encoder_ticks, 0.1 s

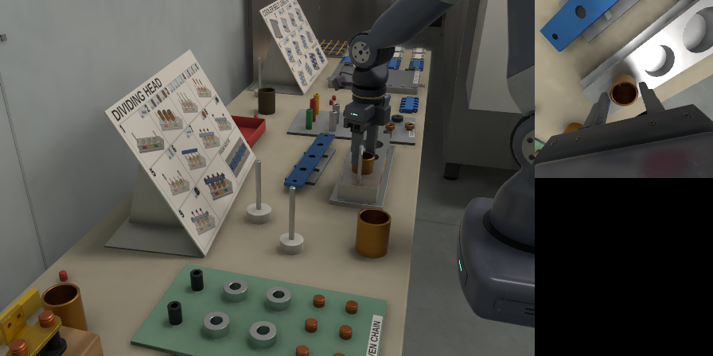R joints 27 26 108 0 46 -7, 375 -161 85, -1 0 -100, -35 -94 0, 53. Torso joints 548. Base. Camera 284 873 551, 25 -85 -46, -96 -28 -1
2355,2345,3274,2046,2576,1973,53,548,0,0,2048

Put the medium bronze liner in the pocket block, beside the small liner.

2333,2293,3252,2044,2646,1979,53,548,0,0,2048
